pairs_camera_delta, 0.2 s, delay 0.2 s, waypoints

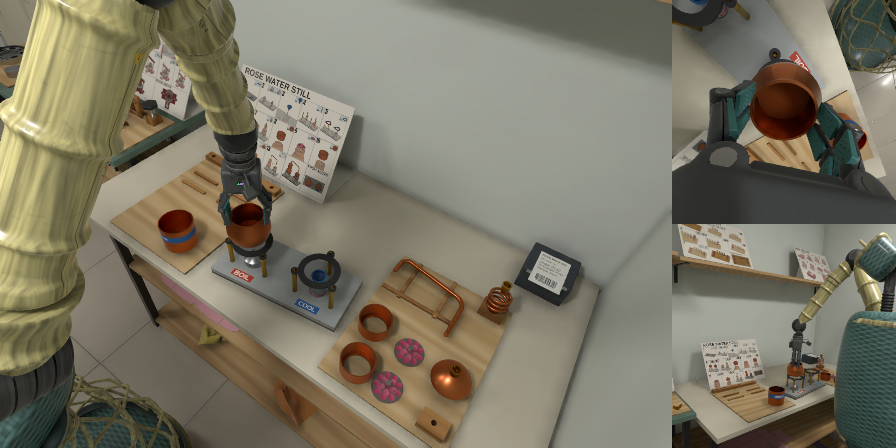R -209 -24 1007, -6 69 72, -99 2 -10, 78. Base. Camera 913, 5 -69 -72

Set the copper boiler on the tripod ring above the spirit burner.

position x=+4 y=+5 z=+0 rotation rx=+0.0 ry=-0.1 rz=+0.1 grip=-11 | base forward=+0 left=+0 turn_left=+0.1
